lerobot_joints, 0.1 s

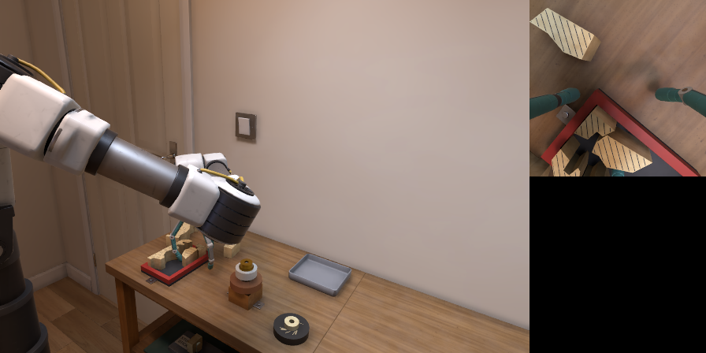R joints 54 36 -73 99 -126 85 40, 479 -77 829, 12 1 -99, -94 -33 -12, 104, tips 0 -58 200, 50 29 200, -50 30 200. Torso joints 448. Base. Camera -67 -821 1394, 70 64 -31, 68 -73 4
{"j1.pos": 53.9, "j2.pos": 35.6, "j3.pos": -73.1, "j4.pos": 99.1, "j5.pos": -125.6, "j6.pos": 85.2, "j7.pos": 40.4, "grip.pos": 59, "thumb_x.pos": 0.0, "thumb_y.pos": -58.3, "thumb_z.pos": 199.5, "index_x.pos": 50.2, "index_y.pos": 29.0, "index_z.pos": 199.5, "middle_x.pos": -50.4, "middle_y.pos": 29.5, "middle_z.pos": 199.7, "t1.pos": 448.0, "forward.pos": 0.0, "left.pos": 0.0, "turn_left.pos": 0.0}

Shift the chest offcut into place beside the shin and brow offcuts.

{"j1.pos": 54.4, "j2.pos": 34.0, "j3.pos": -73.1, "j4.pos": 97.1, "j5.pos": -125.6, "j6.pos": 85.2, "j7.pos": 39.9, "grip.pos": 59, "thumb_x.pos": 0.0, "thumb_y.pos": -58.1, "thumb_z.pos": 199.5, "index_x.pos": 50.3, "index_y.pos": 29.2, "index_z.pos": 199.4, "middle_x.pos": -50.5, "middle_y.pos": 29.3, "middle_z.pos": 199.1, "t1.pos": 448.0, "forward.pos": 0.1, "left.pos": -0.1, "turn_left.pos": 0.0}
